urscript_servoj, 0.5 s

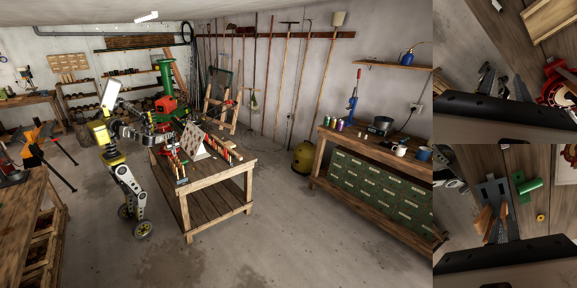R joints 70 80 -89 108 81 -74 -44, 368 -392 911, 0 0 -100, 96 -28 0, 11. L joints 102 36 -126 104 -87 60 -88, 421 169 914, -1 0 -100, 46 -89 0, 38. Torso joints 472. Base. Camera -452 -1819 1878, 60 64 -48, 71 -70 -5
servoj([1.2285, 1.3977, -1.5498, 1.8930, 1.4113, -1.2847, -0.7666]) # right
rq_move(230) # right
servoj([1.7771, 0.6369, -2.1934, 1.8233, -1.5151, 1.0506, -1.5416]) # left
rq_move(166) # left
set_torso([0.472])
set_base([0.000, 0.000, 0.0000])

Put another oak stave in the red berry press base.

servoj([1.3742, 1.3867, -1.5014, 1.9911, 1.4850, -1.4650, -0.5971]) # right
rq_move(255) # right
servoj([1.7735, 0.6358, -2.1945, 1.8202, -1.5168, 1.0479, -1.5425]) # left
set_torso([0.474])
